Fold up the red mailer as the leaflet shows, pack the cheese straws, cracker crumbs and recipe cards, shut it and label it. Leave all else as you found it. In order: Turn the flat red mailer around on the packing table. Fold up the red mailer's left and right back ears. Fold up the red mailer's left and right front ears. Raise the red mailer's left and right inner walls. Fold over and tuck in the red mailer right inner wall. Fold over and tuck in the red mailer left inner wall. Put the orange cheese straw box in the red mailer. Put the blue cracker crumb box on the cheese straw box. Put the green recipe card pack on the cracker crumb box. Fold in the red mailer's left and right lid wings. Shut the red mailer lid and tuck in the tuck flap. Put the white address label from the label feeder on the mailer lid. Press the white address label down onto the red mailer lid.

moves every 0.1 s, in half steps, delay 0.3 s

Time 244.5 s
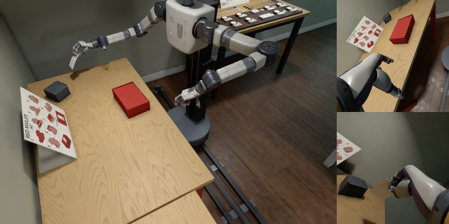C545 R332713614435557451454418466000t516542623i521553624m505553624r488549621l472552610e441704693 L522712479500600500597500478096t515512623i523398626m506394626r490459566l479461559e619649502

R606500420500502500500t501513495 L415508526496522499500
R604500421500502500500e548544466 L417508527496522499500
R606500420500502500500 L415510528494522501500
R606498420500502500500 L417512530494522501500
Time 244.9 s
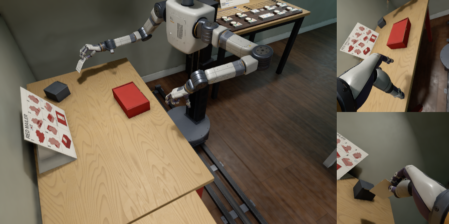C545 R350713601434557452453418466000t516542623i521553624m505553624r488549621l472552610e450712690 L508714484501600497594498465096t515512623i523398626m506394626r490459566l479461559e608649492

R604500421500502500500 L418510528496520499500
R605500419500502500500e561544436 L418510528496522499500e407500467
R605500419500502500500e565540431 L417508527497522500500
R606500420500502500500e573534427 L417508527497522500500
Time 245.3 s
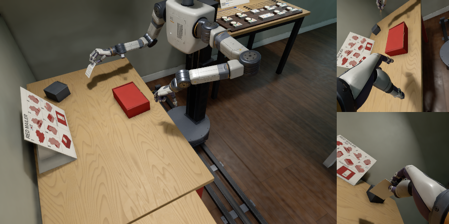C545 R371713585433557453453418467000t516542623i521553624m505553624r488549621l472552610e461722682 L491716489500600494587497451096t515512623i523398626m506394626r490459566l479461559e591650482

R602500422500502500500e564526433 L419510526496520499500
R604500421e530514450 L419510526494520501500
R605500419500502500500e495506464 L415510528494522501500
R605498419e471500463 L415510528496522499500
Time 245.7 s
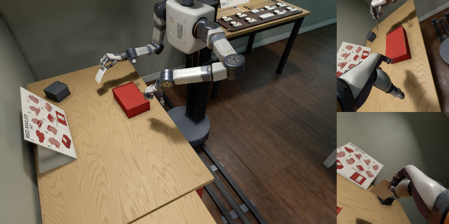C545 R392712569432557455452418468000t516542623i521553624m505553624r488549621l472552610e475730668 L475717495500600492579495439096t515512623i523398626m506394626r490459566l479461559e571651476

R601500424500502500500e458498456 L418510528496522499500
R587500436e457496454 L432508523496518499500
R568500451e464494458 L448506518497514500500
R548500464e484496465 L464504510497510500500
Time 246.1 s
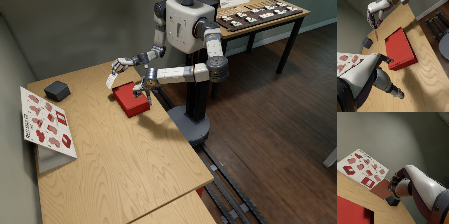C545 R413712553431557456452418469000t516542623i521553624m505553624r488549621l472552610e477732658 L458719500499599488569492428096t515512623i523398626m506394626r490459566l479461559e552652475

R532500474500500500500e502500474 L477502507499506502500
R518500486e508502483 L486500505
Re504502495
L500500500
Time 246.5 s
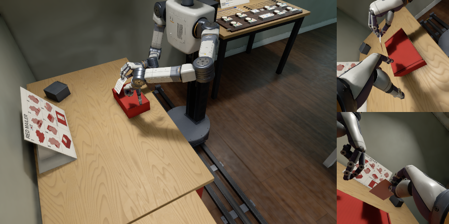C545 R427712542430557457452418469000t516542623i521553624m505553624r488549621l472552610e470731650 L447721504499599486561490421096t515512623i523398626m506394626r490459566l479461559e538653477

hold
hold
hold
hold
hold
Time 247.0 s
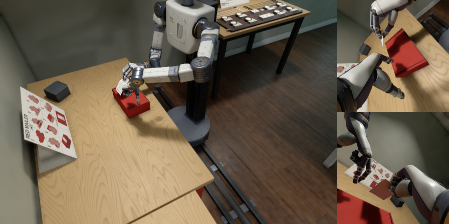C545 R430712540430557457452418469000t516542623i521553624m505553624r488549621l472552610e471732648 L445721505498599486560490420096t515512623i523398626m506394626r490459566l479461559e537654477

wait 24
R500516503 L498500503498502499500
R502530504500502500500 L496498505
R504534505
R506528505
R509524504
R511522506
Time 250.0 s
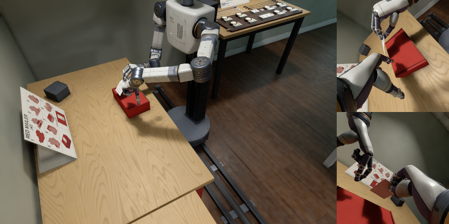C545 R430715541430557457452418470000t516542623i521553624m505553624r488549621l472552609e472732649 L445721505498599486559489420096t515512623i523398626m506394626r490459566l479461559e536654478

R514520508
R516518509 L498502503
R519520512 L492504514
R520526513 L483508525
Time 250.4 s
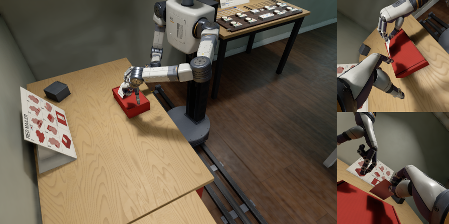C545 R431720542430557457451418470000t516542623i521553624m505553624r488549621l472552610e474732652 L444721505498599485559489420096t515512623i523398626m506394626r490459566l479461559e536654478

R519532512 L476516537
R516534512e503498515 L471522548
R517536511 L466528554
R516536509 L465532556
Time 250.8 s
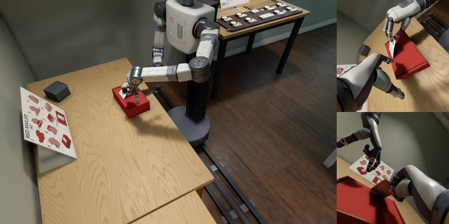C545 R435724544430557457452418470000t516542623i521553624m505553624r488549621l472552610e476732655 L443721507498599485559489420096t515512623i523398626m506394626r490459566l479461559e534654478

R511534506 L468536551e454516520
R506526505 L474538543e464512518
R505520504 L480538533499500502500
R503512502 L486536522
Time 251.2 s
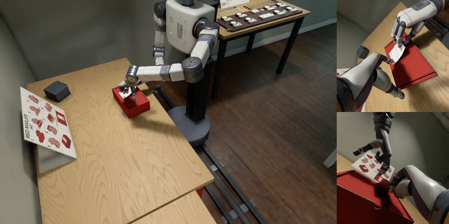C545 R438732546430557457451418470000t516542623i521553624m505553624r488549621l472552610e477732658 L436727518498599485559489420096t515512623i523398626m506394626r490459566l479461559e525657481

L494530511
L499524504
L500518500
L501516498
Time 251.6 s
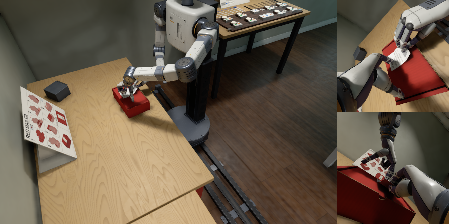C545 R439736547430557457451418470000t516542623i521553624m505553624r488549621l472552610e478732659 L432734525498599485559489420096t515512623i523398626m506394626r490459566l479461559e519660485

L501516498
R498502499 Li500495498
Li500494498
Li500493498m499498501
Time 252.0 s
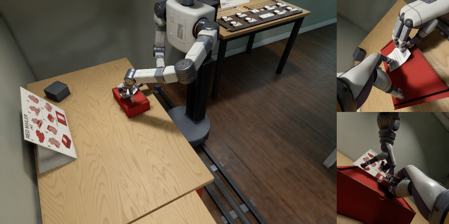C545 R440736547430557457452418470000t516542623i521552624m505553624r488549621l472552610e478732659 L432737526497599486559490420096t515512623i523398626m507395625r490459566l479461559e518662485

Li501494498
Li500499500
hold
Rt501511496i499493497m500495497 Li500502501m499497501
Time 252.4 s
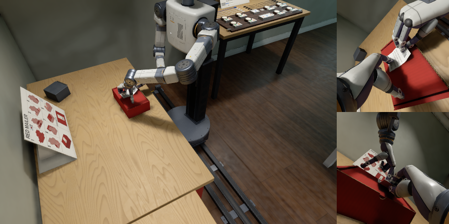C545 R440736547430557457452418470000t515542623i521552624m505553624r488549621l472552610e478732659 L432737526496599486559491420096t515512623i523394624m507395625r490459566l479461559e519662485

Rt501505499i500497499m500498499
Rt500499500i500501500m500501500r500501500l500501500
R498500499t500497500i500503500m500503500r500503500l500503500
Rt500495500i500505500m500505500r500505500l500505500 Lm500496500
Rt500492500i500507500m500507500r500511501l500511500
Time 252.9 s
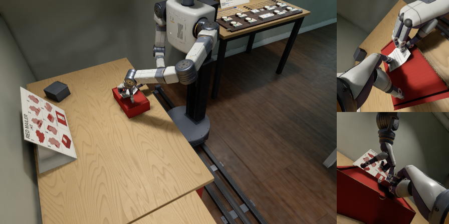C545 R440736547430557457452418470000t515542624i521553624m505553624r488549621l472552610e478732658 L432737526496599487559492420096t515512623i524394624m506395625r490459566l479461559e519662485

Rt500491501i500506501m500506501l500509500
Rt500492501r500507501l501507500 L501514498
Rt500494501r500503500
Rt500496500i500501500m499501500l500502500 Lm499496501
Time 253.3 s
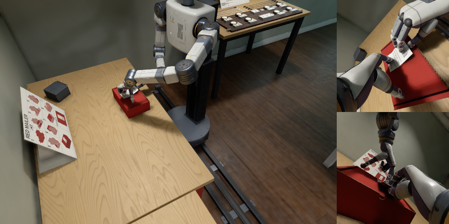C545 R440736547430557457452418470009t515535624i521559624m505559624r488557621l472560610e478732658 L432737526496599487559492420096t515512623i524394624m507394625r490459566l479461559e519662485

R502500501r500501500
R505500504t500499500
R512498507
R520496513t500501500 Lm499495500
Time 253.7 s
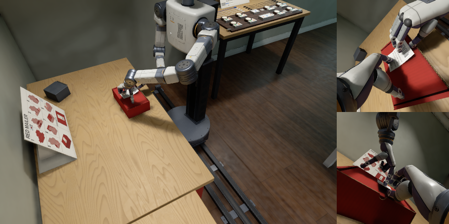C545 R440736547430557457452418470018t515529624i521562625m504562625r488562621l472564609e478732658 L432737525496599487559492420096t515512623i524394624m507394625r490459566l479461559e519662485

R528494516
R529494517 Lm497498500
R531494519t500501500 Lm497500501
R531492521t500502500 L500504497m497501501
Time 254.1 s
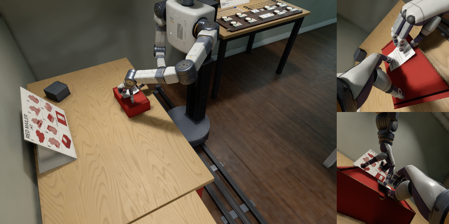C545 R442736548430557457452418470017t515530625i521562625m504562625r488562621l472565609e479732659 L432737526496599487559492420096t515512623i524394624m508391625r490459566l479461559e519663485

R536486522 L500492497m497502501
R539476525 L509486504m497503501
R541466526 L525480514m499504501
R515470529501496498500 L539490522m501502500e516480489
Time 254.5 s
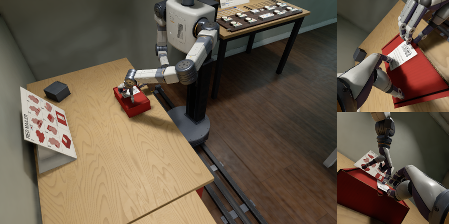C545 R449734552430557457451418470016t515531624i521562625m504562625r488562621l472565609e482732663 L432737526496599487559491420096t515512623i524394624m506389625r490459566l479461559e519663485

R479482534504494495500e471488541 L542504524m502501500e518488489
R450492535505492494500 L527518518e508500496
R443494535505490494500 L510524507
R445494536505490494500 L500522500
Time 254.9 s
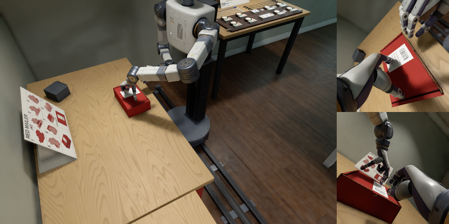C545 R454728558431558457451419468015t515532624i521562625m504562625r488562621l472565609e486731668 L438735528498599485559489420096t515512623i524394624m505393626r490459566l479461559e521659484

R449492537505490494500 L501518498
R448492536505490494500
R445492536506490492500 Lm500499500
R443494535506492492500e441460548 L500506497m500499500
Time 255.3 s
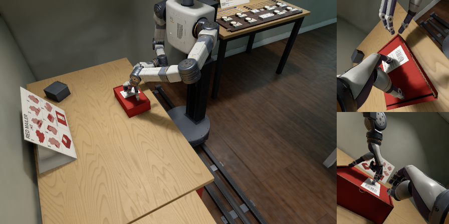C545 R443727565437563454450422462015t515532624i521562625m504562625r488562621l472565609e476728678 L440737530497599486559490420096t515512623i524394624m506395625r490459566l479461559e523660483

R446494534505492494500 L501492498
R446494534505492494500 L511482506m500498501
R448492536505490494500 L523478515m500499500
R449490537505490494500 L534490521m500501500
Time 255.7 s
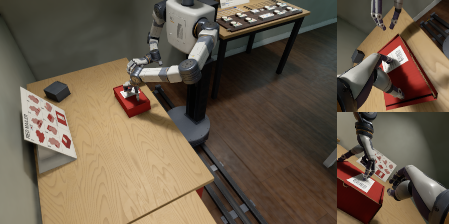C545 R433725572443568453449426456015t515532624i521562625m504562625r488562621l472565609e466721688 L440737530496599486559491420096t515512623i524394624m506394625r490459566l479461559e523660483

R449490537505490494500 L536506522
R454494530506492495500e454438538 L526518515
R465496523504494495500e464448528 L512524507
R475498516e475462519 L502522501
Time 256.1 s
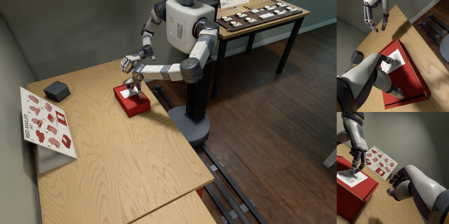C545 R423724579450572451449430450015t515532624i521562625m504562625r488562621l472565609e455710698 L445735533498599485559489420096t515512623i524394624m506393625r490459566l479461559e525658482

R483498512501498498500e486474512 L500514500
R490500507 L501514498
Lm501498501
hold
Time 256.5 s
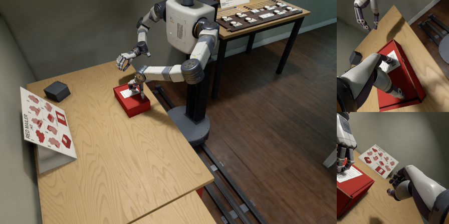C545 R417723584454574451449433447015t515532624i521562625m504562625r488562621l472565609e447699704 L447737535497599485559490420096t515512623i524394624m506395625r490459566l479461559e526659481

Lm501497501
hold
hold
Lm500496501
hold
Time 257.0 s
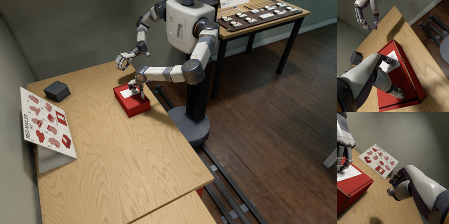C545 R416723585454574451449433446015t515532624i521562625m504562625r488562621l472565609e446697705 L447738535496599486560491420096t515512623i524394624m506395625r490459566l479461559e527660481

R496502499
Lm500495501
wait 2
R490500503501500498500t500490500i500510500m500510500r500510500l500509500 L501486496m501494500
R481498505502500497500t500478500i500522500m500522500r500517500l500519500 L507458488e508468493
R471494508506500495500t500468500i500532501m500527501r500526501l498527498 L524432458m500498499e542456482
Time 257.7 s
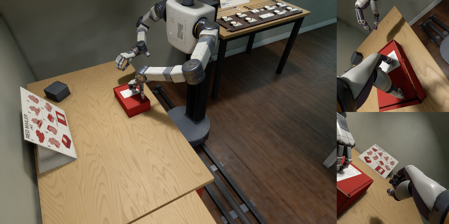C545 R416723585454574451449433446015t515532624i521562625m504562625r488562621l472565609e446697705 L447737535496599486560492420096t515512623i524394624m506395626r490459566l479461559e527660481

R469490511506500495500t500465499i500531500m500532501r500529501l500527494 L550428428m500503499e582456472
R469488511506500495500m500525499r500522500l501519493 L567434405e601466474
R467490510508500493500i500510499r500514499l501512494 L573444397m500503500e609476480
R464490510508500493500i500505499r500509499 L572450396e608482487
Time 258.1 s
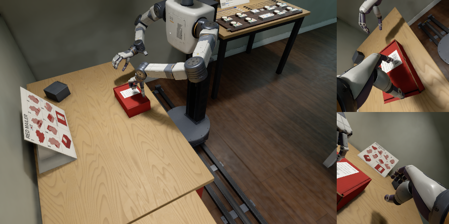C545 R411723586456577453447436444066t515506625i521589626m504586626r488584623l471588609e444694705 L450729530498599485559489420096t515512623i524394624m507390626r490459566l479461559e530655479

R464492510508500493500r500506499 L569454399e600486494
R470492510l500501500 L559458417e582490498
R477492507504500495500 L547468432e562492502
R485496506 L532480454e539496502
